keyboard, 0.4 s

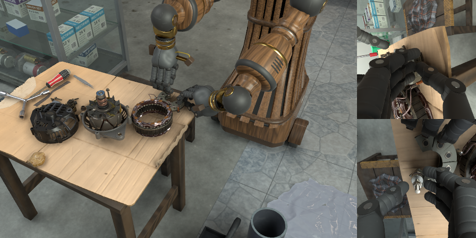R -50 690 917, 0 100 0, -46 0 -89, 22, tips 0 -21 145, 23 18 146, 0 19 146, -23 19 146. L 14 716 857, -55 54 64, 34 84 -42, 0, tips 0 7 144, 23 -4 146, 0 -7 147, -23 -8 148. Camera 1242, -1 68 74, 100 2 0

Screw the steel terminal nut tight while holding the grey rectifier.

R> a2 q43
